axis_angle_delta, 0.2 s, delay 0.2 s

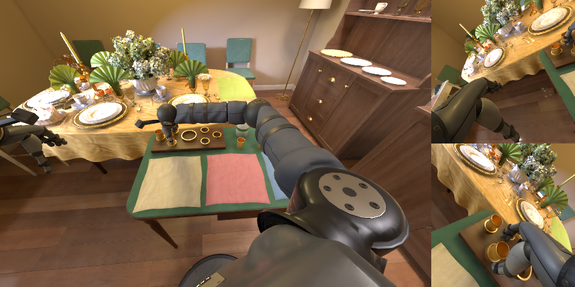R 666 -194 875, 0 0 -100, 97 -25 0, 57, tips 14 11 125, 23 83 126, 6 83 125, -10 40 66, -22 39 59. L 641 160 1023, 0 0 -100, -97 26 0, 96, tips 15 12 123, 21 -106 124, 4 -106 125, -13 -107 122, -28 -104 102. Base. Head -38 45. Camera 115 -50 1357, 56 -43 -71, -61 -79 0

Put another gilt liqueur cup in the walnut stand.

right position: -0.5 -0.6 4.6; gripper: 6.0; thumb: 0.0 -0.2 0.0; index: 0.0 0.2 0.0; middle: 0.0 0.2 0.0; ring: 0.0 0.0 0.0; little: 0.0 0.0 0.0
left position: 0.0 0.0 0.0
base: 0.0 0.0 0.0
